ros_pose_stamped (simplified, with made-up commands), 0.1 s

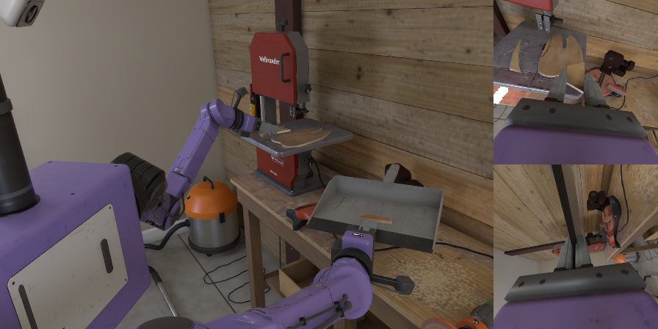R 506 381 271, 17 99 -2, -1 -1 -100, 8. L 175 875 328, 63 67 -40, 73 -68 0, 34. Camera 518 -371 714, -31 88 -37, 95 30 -7
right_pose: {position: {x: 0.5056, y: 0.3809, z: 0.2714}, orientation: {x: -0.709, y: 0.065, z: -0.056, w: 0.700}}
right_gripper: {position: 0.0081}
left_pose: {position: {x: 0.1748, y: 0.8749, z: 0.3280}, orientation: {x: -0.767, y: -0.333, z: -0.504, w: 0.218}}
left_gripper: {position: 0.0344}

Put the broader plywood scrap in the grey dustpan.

right_pose: {position: {x: 0.5058, y: 0.3808, z: 0.2720}, orientation: {x: -0.706, y: 0.065, z: -0.056, w: 0.703}}
right_gripper: {position: 0.0010}
left_pose: {position: {x: 0.2275, y: 0.8318, z: 0.3337}, orientation: {x: -0.787, y: -0.290, z: -0.513, w: 0.179}}
left_gripper: {position: 0.0317}
